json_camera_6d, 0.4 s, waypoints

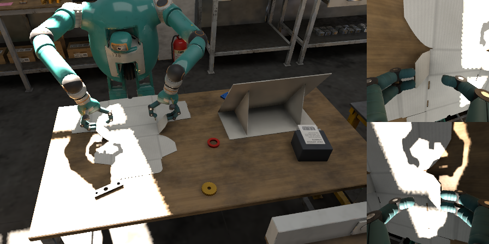R -354 15 1264, 29 69 67, -94 34 6, 45, tips 0 -33 130, 12 29 129, -12 30 129. L -96 -19 1302, -28 76 59, -94 -9 -33, 45, tips 0 33 129, 12 -29 129, -12 -29 129. Base. Camera 902, 0 -75 -66
{"right": {"position": [-0.354, 0.015, 1.264], "rotation": [0.181, 0.645, -0.743, -0.939, 0.338, 0.065], "gripper": 0.045, "thumb": [0.000, -0.033, 0.130], "index": [0.012, 0.029, 0.129], "middle": [-0.012, 0.030, 0.129]}, "left": {"position": [-0.096, -0.019, 1.302], "rotation": [0.198, 0.644, -0.739, -0.939, -0.093, -0.333], "gripper": 0.045, "thumb": [0.000, 0.033, 0.129], "index": [0.012, -0.029, 0.129], "middle": [-0.012, -0.029, 0.129]}, "base": [0.000, 0.000, 0.000]}

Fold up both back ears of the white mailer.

{"right": {"position": [-0.319, 0.006, 1.265], "rotation": [0.186, 0.647, -0.739, -0.934, 0.349, 0.071], "gripper": 0.040, "thumb": [0.000, -0.032, 0.130], "index": [0.012, 0.025, 0.130], "middle": [-0.012, 0.025, 0.130]}, "left": {"position": [-0.131, -0.019, 1.292], "rotation": [0.192, 0.648, -0.737, -0.935, -0.106, -0.337], "gripper": 0.041, "thumb": [0.000, 0.033, 0.130], "index": [0.012, -0.026, 0.130], "middle": [-0.012, -0.024, 0.130]}, "base": [0.000, 0.000, 0.000]}
